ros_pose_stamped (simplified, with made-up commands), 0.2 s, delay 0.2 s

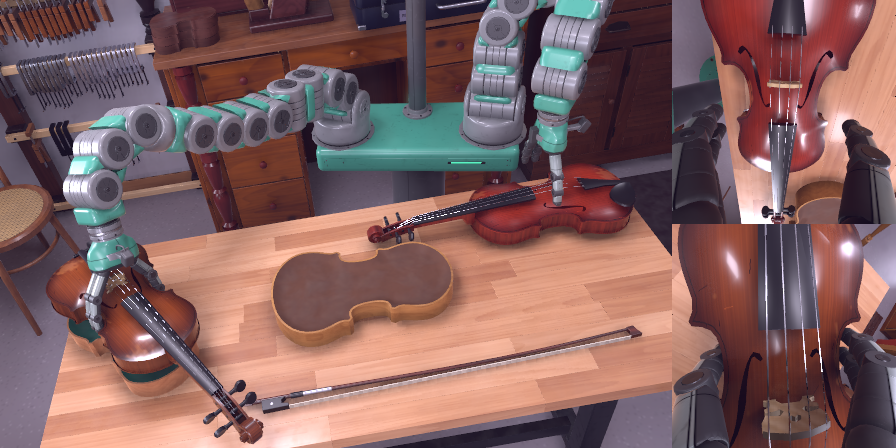R 851 -510 107, 39 13 -91, 78 -58 25, 119, tips 0 -69 147, 12 68 147, -12 66 147. L 455 292 116, 0 0 -100, 96 28 0, 126, tips 0 75 145, 12 -74 147, -12 -74 147. Camera 1527 83 969, -72 -17 -67, -14 98 -11
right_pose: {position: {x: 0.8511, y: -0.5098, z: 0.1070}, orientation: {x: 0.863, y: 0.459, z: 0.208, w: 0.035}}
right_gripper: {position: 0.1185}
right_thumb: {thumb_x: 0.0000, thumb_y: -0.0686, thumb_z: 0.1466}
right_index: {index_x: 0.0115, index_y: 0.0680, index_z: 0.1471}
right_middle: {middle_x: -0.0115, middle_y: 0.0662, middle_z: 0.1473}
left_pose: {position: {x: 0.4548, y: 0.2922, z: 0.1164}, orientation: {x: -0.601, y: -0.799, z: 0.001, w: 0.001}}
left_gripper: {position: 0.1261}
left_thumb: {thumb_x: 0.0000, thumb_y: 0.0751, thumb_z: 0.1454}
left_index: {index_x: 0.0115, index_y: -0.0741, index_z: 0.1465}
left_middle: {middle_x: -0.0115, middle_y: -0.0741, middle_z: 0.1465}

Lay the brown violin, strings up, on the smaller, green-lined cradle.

right_pose: {position: {x: 0.8500, y: -0.5103, z: 0.0947}, orientation: {x: 0.863, y: 0.460, z: 0.208, w: 0.021}}
right_gripper: {position: 0.1037}
right_thumb: {thumb_x: 0.0000, thumb_y: -0.0412, thumb_z: 0.1502}
right_index: {index_x: 0.0115, index_y: 0.0452, index_z: 0.1510}
right_middle: {middle_x: -0.0115, middle_y: 0.0495, middle_z: 0.1505}
